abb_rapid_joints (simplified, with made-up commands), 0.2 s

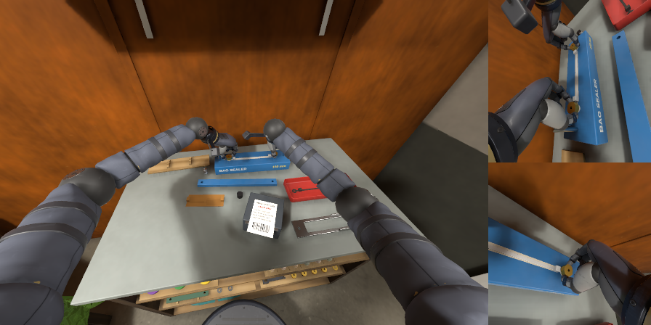R joints 61 13 -51 70 15 -86 42, 707 -138 71, 2 -19 -98, 99 -15 5, 11, tips 15 29 124, 15 65 125, 6 44 65, -10 41 57, -22 41 52. L joints 74 26 -74 71 77 -52 -21, 683 69 73, 19 5 -98, -50 86 -6, 10, tips 15 -29 124, 16 -65 125, 7 -44 64, -10 -41 57, -21 -40 52. Torso joints 630. Base. Head 0 43. Camera 134 1 547, 73 0 -68, 0 -100 0
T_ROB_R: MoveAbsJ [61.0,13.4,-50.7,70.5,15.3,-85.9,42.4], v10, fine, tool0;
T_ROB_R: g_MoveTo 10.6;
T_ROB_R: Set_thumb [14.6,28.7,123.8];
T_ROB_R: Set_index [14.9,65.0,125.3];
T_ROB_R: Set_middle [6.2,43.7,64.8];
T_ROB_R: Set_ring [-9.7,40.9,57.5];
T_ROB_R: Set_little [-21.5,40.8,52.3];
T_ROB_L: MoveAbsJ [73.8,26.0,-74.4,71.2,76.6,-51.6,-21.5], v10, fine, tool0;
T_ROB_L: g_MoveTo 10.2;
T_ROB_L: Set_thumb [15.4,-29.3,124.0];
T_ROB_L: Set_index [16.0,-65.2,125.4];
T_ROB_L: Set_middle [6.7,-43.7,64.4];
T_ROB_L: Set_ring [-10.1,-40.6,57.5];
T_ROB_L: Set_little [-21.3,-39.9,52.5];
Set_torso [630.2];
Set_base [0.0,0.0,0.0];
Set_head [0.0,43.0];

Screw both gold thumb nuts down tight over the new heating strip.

T_ROB_R: MoveAbsJ [61.1,13.3,-50.7,70.6,15.2,-86.1,42.5], v10, fine, tool0;
T_ROB_R: g_MoveTo 0.0;
T_ROB_R: Set_thumb [14.6,30.7,123.8];
T_ROB_R: Set_index [14.9,63.0,125.3];
T_ROB_R: Set_middle [6.1,43.7,65.8];
T_ROB_R: Set_ring [-9.7,39.9,58.5];
T_ROB_R: Set_little [-20.9,40.0,52.9];
T_ROB_L: MoveAbsJ [73.9,26.1,-74.3,71.2,76.8,-51.8,-22.0], v10, fine, tool0;
T_ROB_L: g_MoveTo 0.0;
T_ROB_L: Set_thumb [15.4,-31.3,124.0];
T_ROB_L: Set_index [16.0,-63.2,125.4];
T_ROB_L: Set_middle [6.7,-43.7,65.4];
T_ROB_L: Set_ring [-10.0,-40.6,58.5];
T_ROB_L: Set_little [-21.3,-39.9,53.5];
Set_head [0.1,43.0];
